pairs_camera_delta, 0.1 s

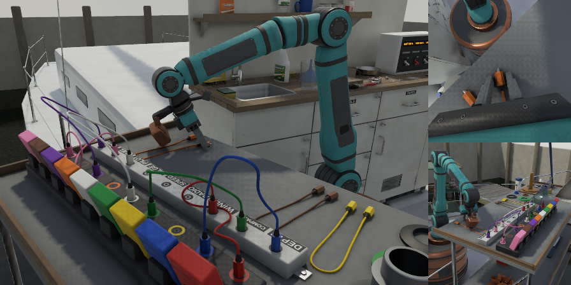R -35 -2 1133, 46 79 42, 20 37 -91, 28. Camera 436, 0 -93 -37

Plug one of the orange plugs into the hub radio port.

position x=+0 y=+0 z=+0 rotation rx=+0.0 ry=-0.4 rz=-0.3 grip=-28
